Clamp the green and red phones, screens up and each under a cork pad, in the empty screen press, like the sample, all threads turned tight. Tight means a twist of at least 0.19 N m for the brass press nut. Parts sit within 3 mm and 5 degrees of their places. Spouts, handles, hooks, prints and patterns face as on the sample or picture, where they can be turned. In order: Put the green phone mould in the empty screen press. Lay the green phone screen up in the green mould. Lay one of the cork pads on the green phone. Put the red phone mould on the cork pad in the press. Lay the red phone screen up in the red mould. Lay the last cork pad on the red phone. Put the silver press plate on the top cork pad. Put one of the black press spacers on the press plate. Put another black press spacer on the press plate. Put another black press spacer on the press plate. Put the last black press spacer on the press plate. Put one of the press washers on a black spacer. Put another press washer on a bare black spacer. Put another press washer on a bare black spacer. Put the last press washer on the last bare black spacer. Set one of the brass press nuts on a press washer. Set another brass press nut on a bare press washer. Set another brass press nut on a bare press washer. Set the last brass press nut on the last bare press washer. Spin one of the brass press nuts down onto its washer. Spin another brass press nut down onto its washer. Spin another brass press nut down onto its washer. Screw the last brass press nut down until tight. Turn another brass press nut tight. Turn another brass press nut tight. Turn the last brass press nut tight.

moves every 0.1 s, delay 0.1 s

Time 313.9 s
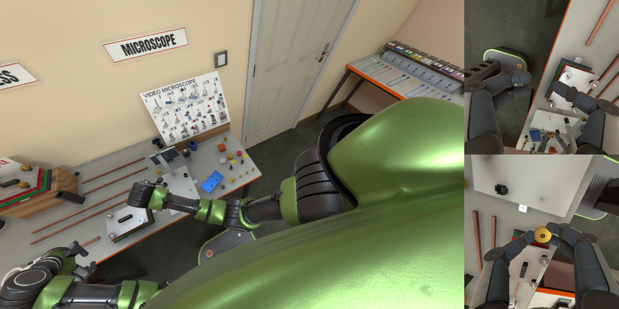C559 R408688295500600501580500440017t500482645i512516647m488517646e504649273 L371675240500600500434500575030t500524630i512477631m488477631e458658214

R456504448499492501500
R466508460500494501500
R480508475
R491505488500498501500
hold
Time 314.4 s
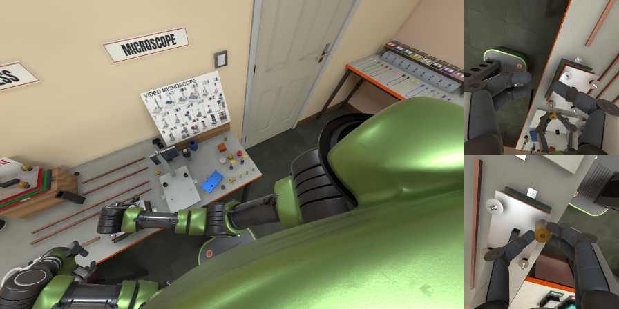C559 R392690278500600501585500448017t500482645i512516647m488517646e493643269 L371675240500600500434500575030t500524630i512477631m488477631e459658214

hold
hold
hold
hold
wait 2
R502499500
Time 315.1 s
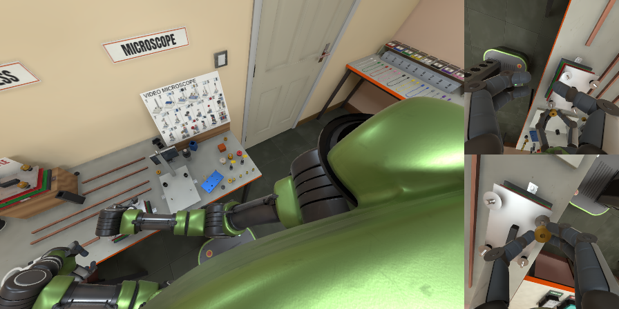C559 R392691277500600500586500448017t500482645i512516647m488517646e493643269 L371675240500600500434500575030t500524630i512477631m488477631e459658214

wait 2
R502500500
R503502501
R503503502
R504504502
R504505502
R503506501
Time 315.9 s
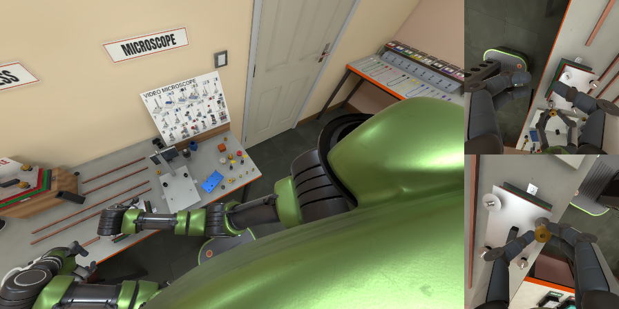C559 R392692278500600500586500448017t500482645i512516647m488517646e494644269 L371675240500600500434500575030t500524630i512477631m488477631e458658214

R502506500
R501506500
R501506500500500500500
R501506500
R502506500
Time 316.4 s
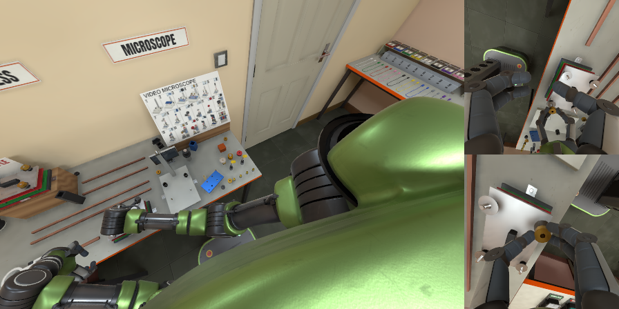C559 R393694278500600500586500448017t500482645i512516647m488517646e495644269 L371675240500600500434500575030t500524630i512477631m488477631e458658214

R502507499
R502506499
hold
hold
hold
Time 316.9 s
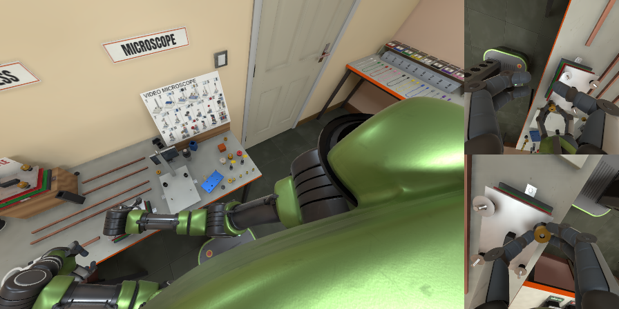C559 R393697278500600500586500448017t500482645i512515646m488517646e495644269 L371675240500600500434500575030t500524630i512477631m488477631e459658214

R502500500t500506498i500495498m500495498
Rt500501500i500500501m500500501
R501499500t500499500i500502500m500502500
Rt500498500i500503500m500503500
R501496500t500497500i500504500m500504500
R501492500t500495500i500508500m500505500
R501487500i500506500
R502484499t500498500
R502487499
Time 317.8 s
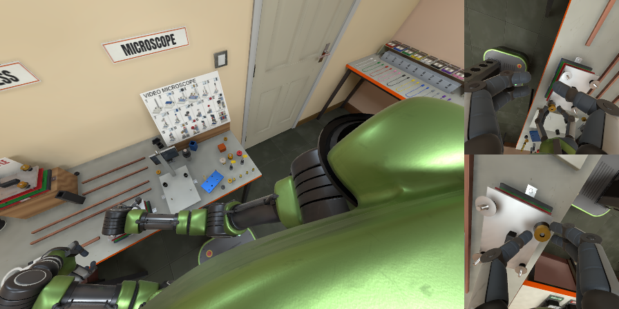C559 R393694278500600500586500448031t500475645i512523647m488523646e494644269 L371675240500600500434500575030t500524630i512477631m488477631e458658214

hold
R501496500
R501498500
hold
hold
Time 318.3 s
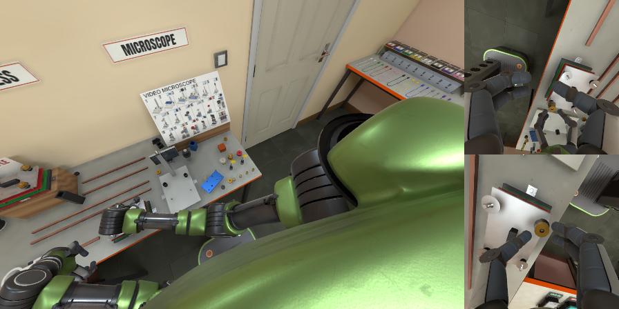C559 R393692278500600500586500448031t500475645i512524647m488524646e494644269 L371675240500600500434500575030t500524630i512477631m488477631e458658214

R512493509500502500500t500499500i500501500m500501500
R524489520500504500500
R541490534500508500500
R554494545500510500500
R563499552500513500500
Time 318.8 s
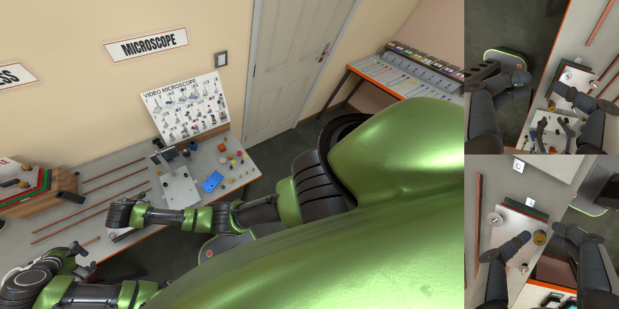C559 R400689285500600500583500444033t500474645i512524647m488525646e499647271 L371675240500600500434500575030t500524630i512477631m488477631e459658214

R567501556500515500500
R568503557500517499500
R568503557500518499500
R567504558500520499500
R566504559501521500500
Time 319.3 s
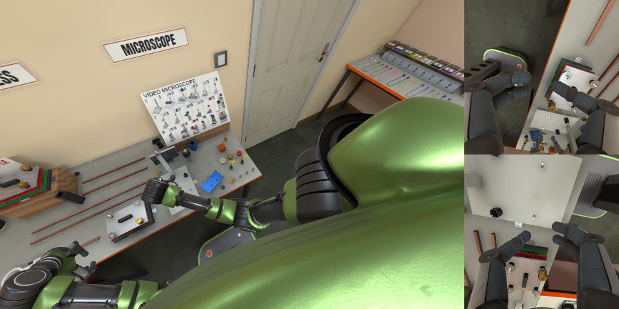C559 R425690306500600499569500428033t500474645i512524647m488525646e518655275 L371675240500600500434500575030t500524630i512477631m488477631e458658214

R564503562501522500500
R562503564501522499500
R559503566500522499500
R556504568500522499500
R553504571501523500500
